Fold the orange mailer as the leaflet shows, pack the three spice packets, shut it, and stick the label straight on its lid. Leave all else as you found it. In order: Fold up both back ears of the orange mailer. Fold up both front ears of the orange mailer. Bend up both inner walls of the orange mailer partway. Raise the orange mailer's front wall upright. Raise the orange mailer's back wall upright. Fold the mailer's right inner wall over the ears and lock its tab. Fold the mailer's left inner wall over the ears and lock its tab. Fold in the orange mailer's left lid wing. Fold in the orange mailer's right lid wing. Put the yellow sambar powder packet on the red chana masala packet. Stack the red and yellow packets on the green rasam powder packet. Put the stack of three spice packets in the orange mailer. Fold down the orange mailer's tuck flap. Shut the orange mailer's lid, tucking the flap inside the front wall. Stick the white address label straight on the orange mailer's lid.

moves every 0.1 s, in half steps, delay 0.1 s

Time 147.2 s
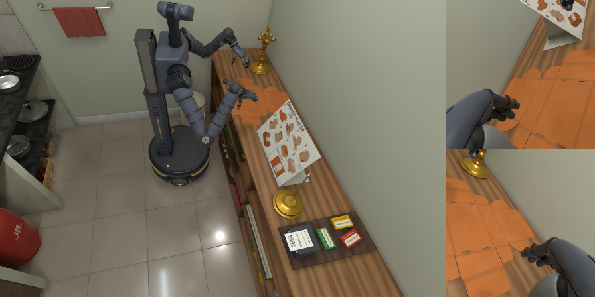C553 R550752522508599507574489566096t515488623i521606624m504606625r487607622l472604602e494763459 L545751617509599494418511556087t515512623i518394624m504425618r488420621l473409608e482763672

Lm502531456r502539446l506553457
Lm501510474r501514461l503526455
Ll500503472
Lm500501498r501500495l500500493
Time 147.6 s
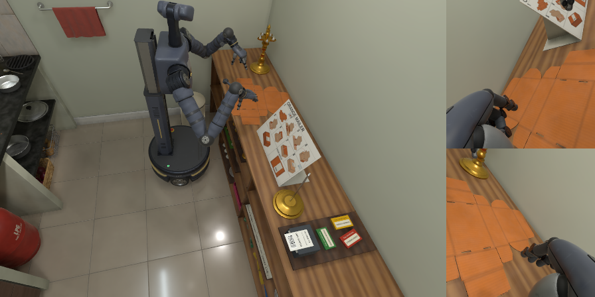C553 R550752522508599507574489566096t515488623i521606624m504606625r487607622l472604602e494763459 L545751617509599494418511556072t515512623i515395624m506456575r489460568l478462563e482763672

Ll501500498
Ll501500498
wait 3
Ri499500500m500490500r500497501
Ri497500500m500466493r500476499l501488505
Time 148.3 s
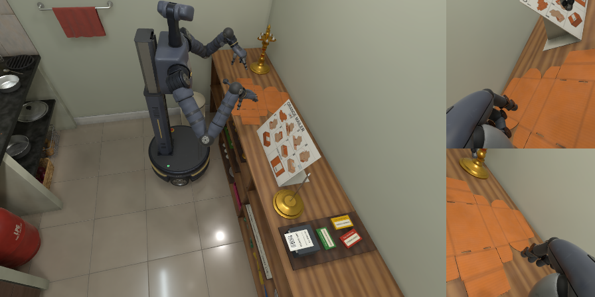C553 R550752522508599507574489566096t515488623i521606624m504601625r488605622l472604602e494763459 L545751617509599494418511556072t515512623i515395624m506457574r490460566l479461560e482763672

Ri495500500m501445471r501442481l504457504
Ri495500500m502450457r502439455l507437481
Rm502472461r503460449l506449456
Rm501491479l503476456
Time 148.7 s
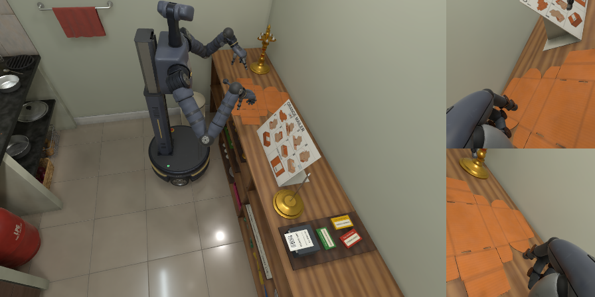C553 R550752522508599507574489566072t515488623i516605624m506545586r489540582l478541587e494763459 L545751617509599494418511556072t515512623i515395624m506457574r490460566l479461560e482763672

Rm501498492r501499487l500498474
Rm500500494r500500496l500500494
Rr500501496l500501497
Rm500500497
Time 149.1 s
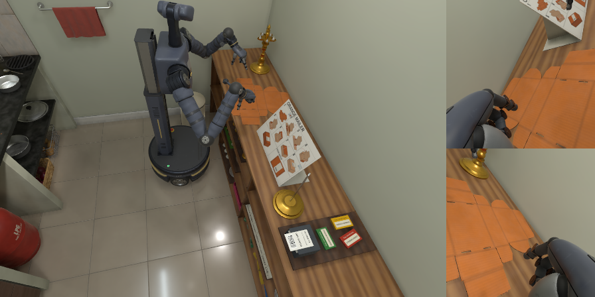C553 R550752522508599507574489566072t515488623i515605624m506544575r490539568l478538562e494763459 L545751617509599494418511556072t515512623i515395624m506457574r490460566l479461560e482763672

Rr500500498l501500498
Rr500500499l501500499
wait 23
R534520515502498499500t500508502i500486502 L534520515499504498500t500492502i500514502
R568540531505494496500t500512501i500483498 L570540531496508495500t500488501i500517498
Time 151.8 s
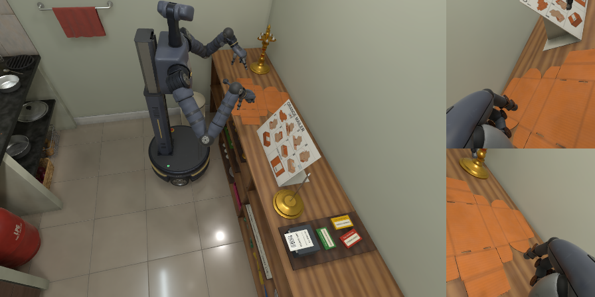C553 R551752522508599507574489566071t515488623i515605624m506544574r490540566l479539560e494764460 L545751617509599494418511557071t515512623i515395624m506457574r490460566l479461560e481763672

R585548539505494496500t500511501i500485496 L587550538496508495500t500489501i500515496
R585548539505494496500t500510499i500488487 L587550538496508495500t500490499i500512487
R583548538504494494500t500509494i501489485 L584548537497508493500t500491494i501511485
R582548536505494493500t500512486i500495491 L584548535497508493500t500488486i500505491
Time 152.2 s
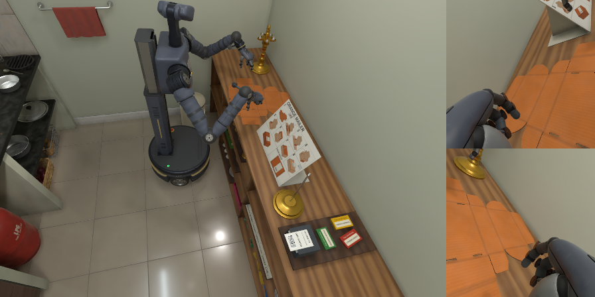C553 R569762531510599511570485569046t515502624i515583617m506544574r490540566l479539560e499766469 L563762625511599490423515562046t515498624i515417617m506457574r490460566l479461560e482764670

R582550536505494493500t500512483i500497494 L583552533497508493500t500488483i500503494
R579558535504496494500t499504491 L581558530497506495500t499496491
R571566532503496496500t500504494 L574566520497504495500t500496494
R562574528t500504500i501496499m500500499l500500499 L566574508498504496500t500496500i501504499m500500499r500500499l500500499
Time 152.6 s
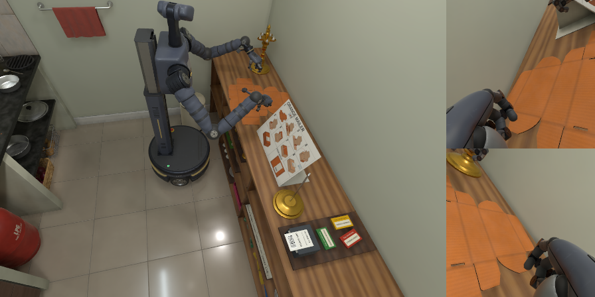C553 R586774538513598514567481572031t515514609i516578608m506544574r490540566l479539560e504767478 L581774631514598487427519565031t515486609i516422608m506457574r490460566l479461560e488764666

R551580522501500497500t501502498i500499500m500500501l500501500 L555580498t501498498i500501500m500499500r499500500
R542580518501500497500t501504499i501496499m500500499 L545580492t501496499i501504499m500500499
R533568513501500497500t501500498i500501500m500500501l500500501 L533570491t501500498i500499500m500500501r500500501
R525552510 L524552491
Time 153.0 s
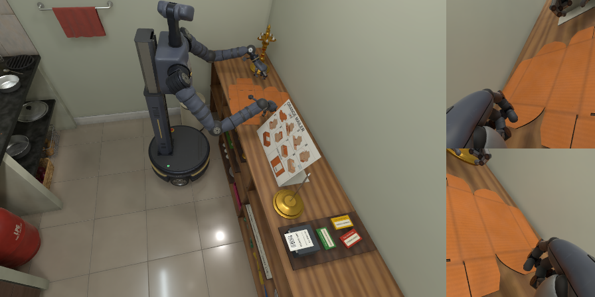C553 R596791543513598515566480572026t516518607i517575607m506544574r490540566l479540559e506769485 L592791631514598486428520566026t516482607i517425607m506456574r490460566l479461559e493766659

R512528506 L513528494
R503510501
hold
hold
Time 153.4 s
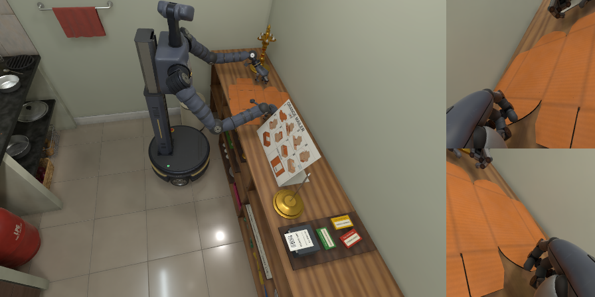C553 R598796544514598515566479572028t517517606i516576607m506544575r490540566l479539560e506769487 L594796630515598486428520566027t517483606i516424607m506457575r490460566l479461559e494766657

R500498500
hold
R500496500
L501498502
hold
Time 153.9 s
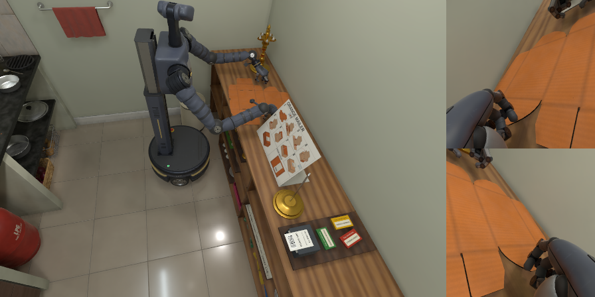C553 R599796544514598515566479572028t517517606i516576607m506544575r490540566l479539560e507769487 L594796630515598486428520566027t517483606i516424607m506457575r490460566l479461559e494766657

hold
hold
R495510504 L495512494
R493522508 L492522488
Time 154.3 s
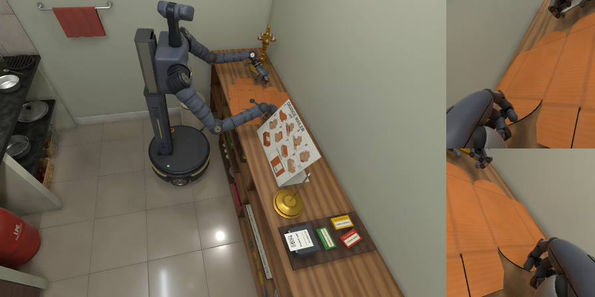C553 R598797544514598515566479572028t517517606i516576607m506544575r490540566l479539560e506769487 L594798629515598486428520566027t517483606i516424607m506457575r490460566l479461559e494766657

R493528508 L494528487
R498526505 L497524493
R499520503 L498520496
R500514500 L500520500
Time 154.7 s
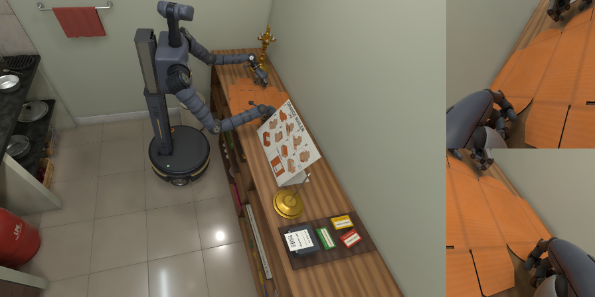C553 R597801545514598515566479572027t516518606i516576607m506544575r490540566l479539560e505771488 L593800628516598486428521566027t516482606i516424607m506457575r490460566l479461559e493768656

R501516502t500499500
Rt500498501 Lt500502501
hold
Lt500503501
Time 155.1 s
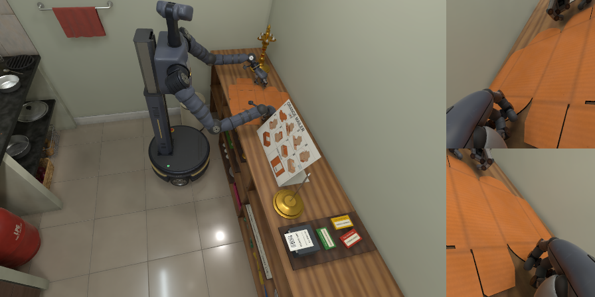C553 R597801545515598515566479572027t516518606i516576607m506544575r490540566l479539560e505771488 L593801628515598487428520566027t516482606i516424607m506457575r490460566l479461559e493768656

R501514502 L501518497
R501508511 L501512488
R499500521t501498500 L499504480t501503501
R498500523 L499504479497500499500
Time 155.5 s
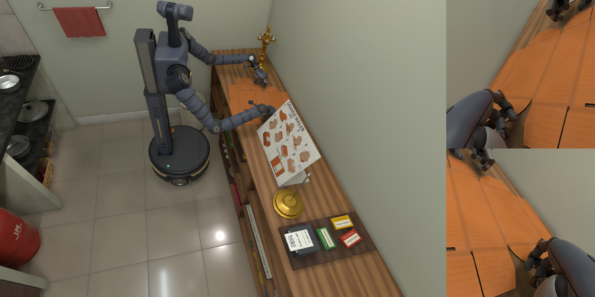C553 R597801547514598515566480572028t515517607i516576607m506544575r490540566l479539560e505771489 L593800626515598487428520566029t514484607i516424607m506457575r490460566l479461559e493768655

R498498514 L499502485
R497486508t501499500 L499490489t503500500
R499472507 L500476491
R502462513t501500500 L500464487
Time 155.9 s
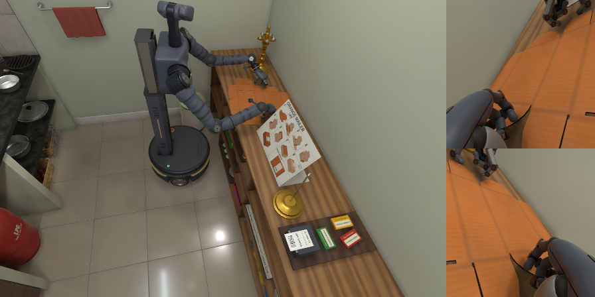C553 R597798549514598515566480572030t515515607i516576607m506544575r490540566l479539560e506771489 L593798624515598487428520566030t515486607i516424607m506457575r490460566l479461559e493768655

R500460518 L500460482t503498499
R498460528t502502499 L500462473
R497464535t503502499 L501464466t504497499
R498468541 L502470457
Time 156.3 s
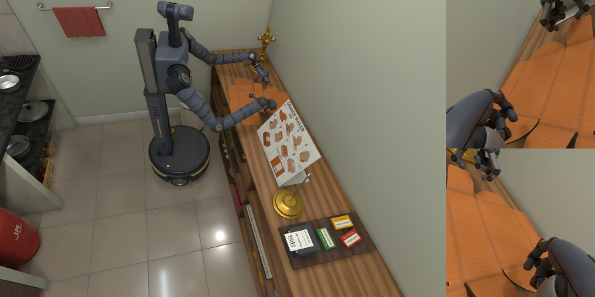C553 R597789553514598515566479572029t514516607i516576607m506544575r490540566l479539560e509768491 L593789620516598486428521566029t515484607i516424607m506457575r490460566l479461559e495767655

R498478547t504502499 L503480450
R498492552 L503494447e510508471
R497504555t502500500e513490518 L504506445
R499516549e514488506 L503520447
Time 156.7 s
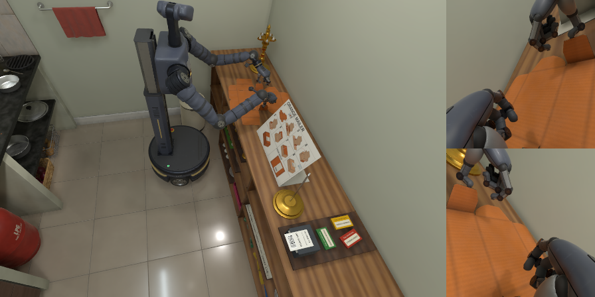C553 R596786565514598515566479572025t518520606i516576607m506544575r490540566l479539560e512766496 L594785608516598486428521566025t519480606i516424607m506457575r490460566l479461559e498767650

R498528543t501498501e512490506 L502532454
R499538538t500496501e503500512 L502540463t499504501
R500534533t499497500 L504532467t498502500
R499528525t499498500 L499530474t498502500
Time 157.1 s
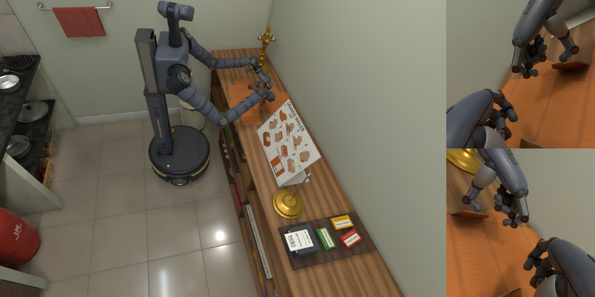C553 R596792572514598515566480572028t518517607i516576607m506544575r490540566l479539560e513766499 L595792601515598486428521566028t518483606i516424607m506457575r490460566l479461559e498770645

R497526517t498499500 L500526482
R498524510 L501522488t499501500
R500516504 L502516495t499501500
R501508502
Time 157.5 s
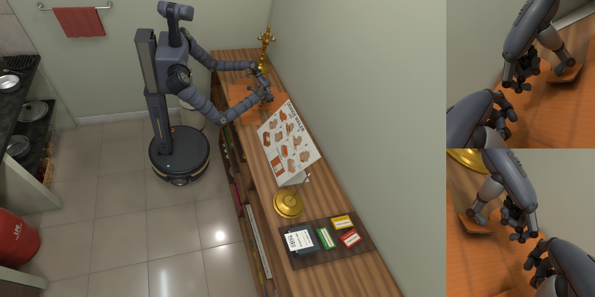C553 R596797575514598515566479572029t516516607i516576607m506544575r490540566l479539560e512767501 L595797598515598486428521566028t516484607i516424607m506457575r490460566l479461559e497771643

Rt499500500
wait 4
Lt499500500
hold
Lt500499500
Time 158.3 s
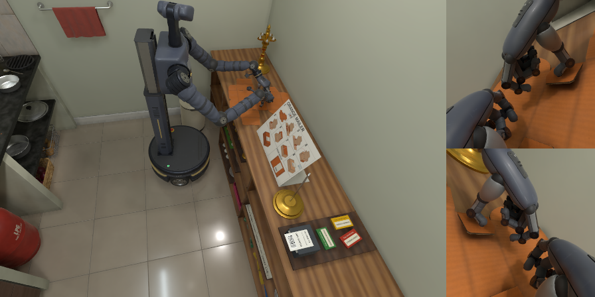C553 R596797575514598515566479572029t515516607i516576607m506544575r490540566l479539560e512767501 L595797598516598486428521566029t515484607i516424607m506457575r490460566l479461559e497771643

Rt501501499
hold
R500492500 L498494501
R496456500 L496458500
R487422495t500499500 L487422504
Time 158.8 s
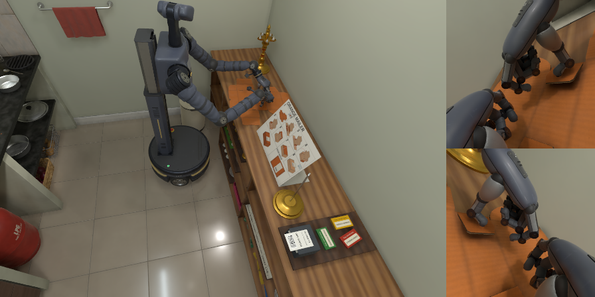C553 R596795575514598515566479572027t516518606i516576607m506544575r490540566l479539560e513766500 L594796599515598486428521566028t515483607i516424607m506457575r490460566l479461559e497770644

R456432479 L457430516
R425464460 L423462528
R409488453 L405488537
R407498449 L402500541
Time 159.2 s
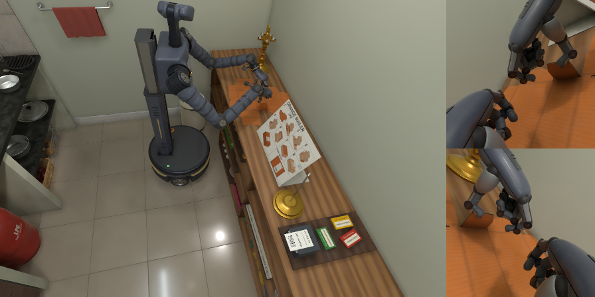C553 R585783569515598515566479572028t516517607i516576607m506544575r490540566l479539560e507769490 L583783603516598486428521566028t516483607i516424607m506457575r490460566l479461559e489773653

R411510443 L405510548
R416518436 L409518555
R419524433 L413522560e405508548
R421526432 L416524560
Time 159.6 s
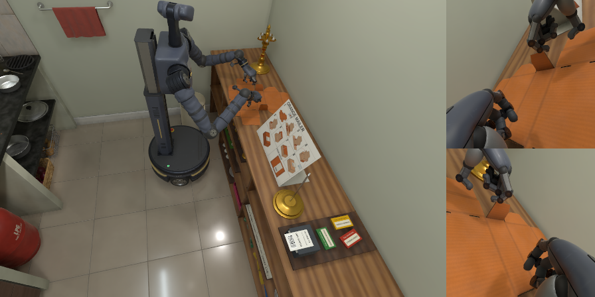C553 R566785557515598515566479572028t516517607i516576607m506544575r490540566l479539560e493774474 L563786614516598486428521566028t516483607i516424607m506457575r490460566l479461559e469776664

R427532435 L423532557
R438538445 L432540548
R461548465 L457548532
R484550485 L482548513
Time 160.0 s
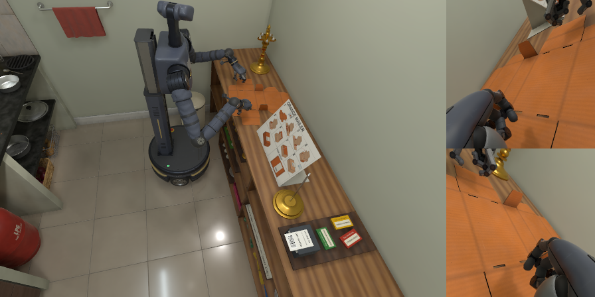C553 R551793544515598515566479572028t516517607i516576607m506544575r490540566l479539560e477774462 L547793625516598486428521566028t516483607i516424607m506457575r490460566l479461559e451775671

R496534497 L497534504
R500512500
hold
hold
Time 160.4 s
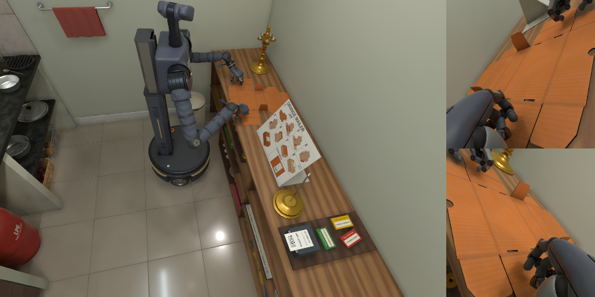C553 R550798543514598515566479572028t516517607i516576607m506544575r490540566l479539560e475774461 L547799626516598486428521566028t516483607i516424607m506457575r490460566l479461559e449775670

hold
R500510500500498500500 L498508496
R501516502 L497516493500498500500
R500512509 L496512487
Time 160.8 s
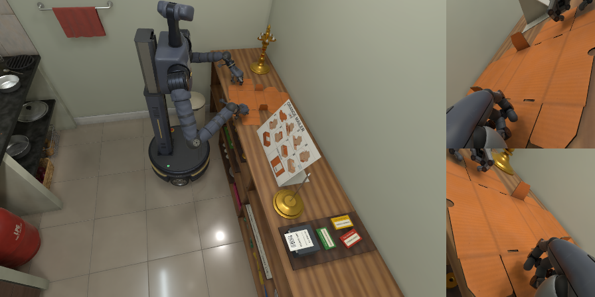C553 R550800543514598515565479573028t516517607i516576607m506544575r490540566l479539560e475774461 L546800625516598486428521566028t516483607i516424607m506457575r490460566l479461559e448776669

R499502516 L498504483
R499500516 L501504484
R499498512 L501500488t501501500
R499486507 L500488491
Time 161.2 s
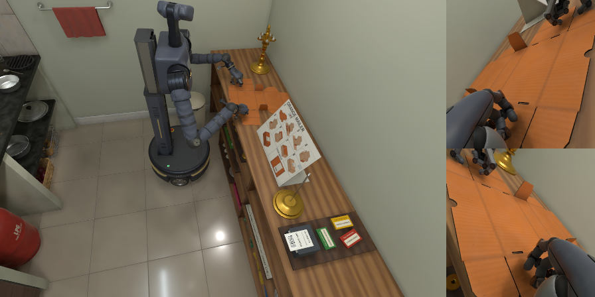C553 R550800546514598515565479573028t516517607i516576607m506544575r490540566l479539560e476776464 L546800622516598486427521565028t515483607i516424607m506457575r490460566l479461559e449777668

R499474507 L500474491t502501500
R500464509 L499464489t501500500e514502498
R500462513 L500462487e518502496
R500462522 L503462479t499500500
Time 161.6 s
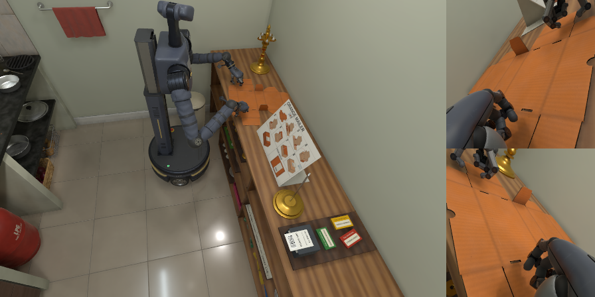C553 R550795548514598515565479573028t516517607i516576607m506544575r490540566l479539560e479776465 L546795620516598486427521565028t517483607i516424607m506457575r490460566l479461559e452777668

R499464529 L502464472
R498470537 L502470463
R498474541 L502476457
R498486546 L502486453
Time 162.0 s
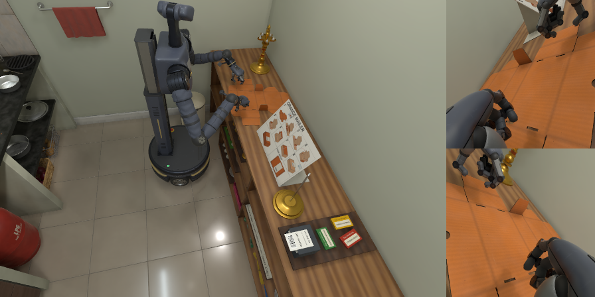C553 R550788555514598515565479573028t516517607i516576607m506544575r490540566l479539560e485777471 L546788613516598486427521565028t516483607i516424607m506457575r490460566l479461559e457778665

R497498548 L503498452
R497510548 L503510452
R498518546 L503518456
R497526539 L501526462
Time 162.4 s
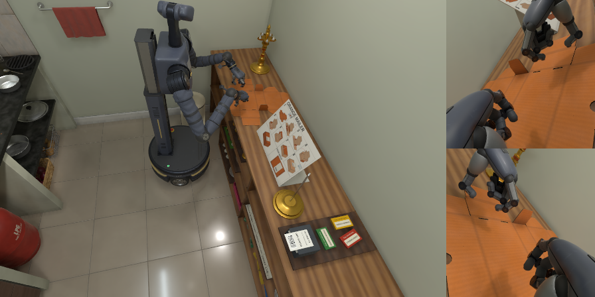C553 R549788565514598515565479573028t516517607i516576607m506544575r490540566l479539560e487780480 L547788603516598486427521565028t516483607i516424607m506457575r490460566l479461559e461781660

R497530530 L500530469
R498532523 L499530476
R499528516 L500528482
R500522509 L502522490
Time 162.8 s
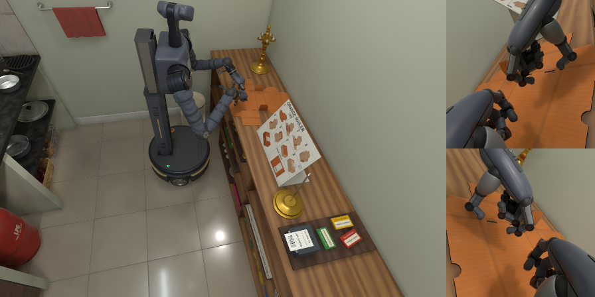C553 R549795572514598515565479573028t516517607i516576607m506544575r490540566l479539560e486782484 L547795596516598486427521565028t516483607i516424607m506457575r490460566l479461559e459783656

R500514504 L500514496
hold
L500502500
L500500500
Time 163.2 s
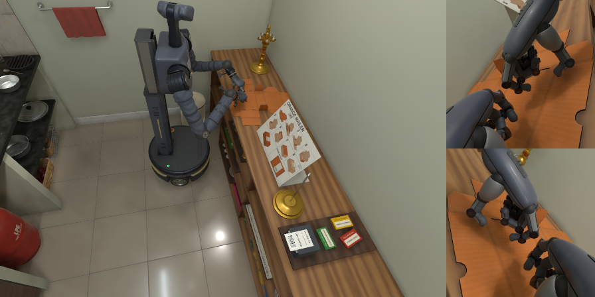C553 R549797572514598515565479573028t516517607i516576607m506544575r490540566l479539560e485782485 L547797596516598486427521565028t516483607i516424607m506457575r490460566l479461559e459783655

hold
R500500500
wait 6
R500492500 L500492500e504502494
R500454500 L500456500e521496497
R504418494 L503418507e541488507
R513422463 L509420538e537478527
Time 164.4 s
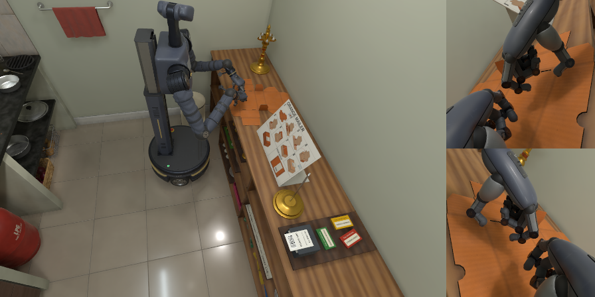C553 R549788572514598516565479573028t516517607i516576607m506544575r490540566l479539560e489781485 L548788596516598486427521565028t516483607i516424607m506457575r490460566l479461559e463782655

R523448431 L514446571e519472544
R530470410 L518472593e501470553
R533486402 L523488602e491470551
R534506399e474476433 L523504604e485474543
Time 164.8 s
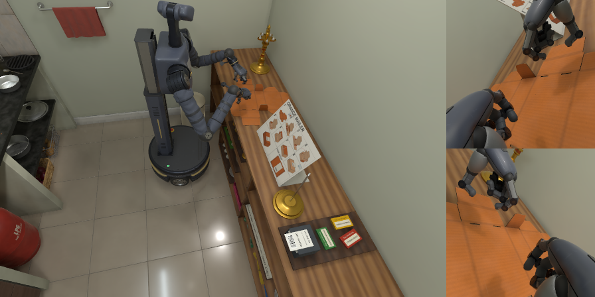C553 R554780557514598515565479573028t516517607i516576607m506544575r490540566l479539560e490775472 L551780612516598486427521565028t516483607i516424607m506457575r490460566l479461559e464776666

R535520401 L523518602
R535530403 L524530600
R535534406 L524536597
R532544414 L520544588
